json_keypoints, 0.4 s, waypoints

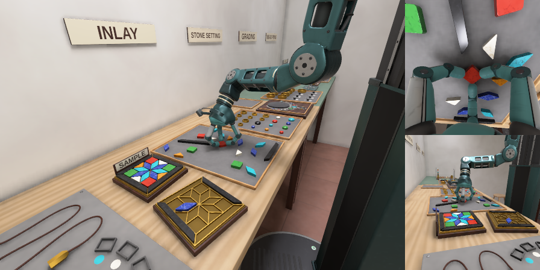R 347 -120 9, 0 0 -100, -64 -77 0, 31, tips 0 -24 136, 20 12 136, -20 11 136. Base. Camera 226 534 352, 27 -87 -41, -96 -27 -5
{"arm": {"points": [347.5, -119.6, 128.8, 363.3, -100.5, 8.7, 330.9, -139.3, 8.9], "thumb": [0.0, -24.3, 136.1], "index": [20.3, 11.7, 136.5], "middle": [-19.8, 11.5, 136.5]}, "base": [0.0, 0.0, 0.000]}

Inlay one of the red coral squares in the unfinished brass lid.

{"arm": {"points": [347.4, -118.7, 136.2, 358.4, -105.4, 16.2, 335.7, -132.7, 16.3], "thumb": [0.0, -19.3, 133.5], "index": [11.9, 7.3, 131.4], "middle": [-11.4, 7.0, 131.5]}, "base": [-0.3, 0.0, 0.000]}
